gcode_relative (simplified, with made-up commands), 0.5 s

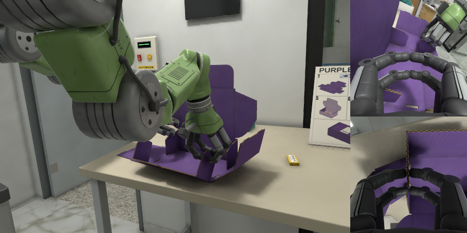R 428 -117 69, 26 -1 -97, 2 100 0, 1, tips 18 -9 131, 18 8 131, -18 8 131, -18 -7 131. L 511 68 103, -5 -96 -26, -95 -4 32, 0, tips 18 7 130, 18 -6 130, -18 -4 129, -18 9 130. Base. Camera -179 -495 352, 76 61 -22, 62 -78 -6

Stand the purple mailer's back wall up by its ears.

T1 G91 G1 X11.1 Y-0.4 Z-0.2 A0.0 B-4.3 C0.0 S0.4
T1 M100 (thumb) 0.0 12.2 -10.9
T1 M100 (index) 0.0 -20.1 -18.9
T1 M100 (middle) 0.0 -20.5 -18.0
T1 M100 (ring) 0.0 21.0 -18.7
T2 G91 G1 X0.0 Y0.0 Z0.0 A0.0 B0.0 C0.0 S0.1
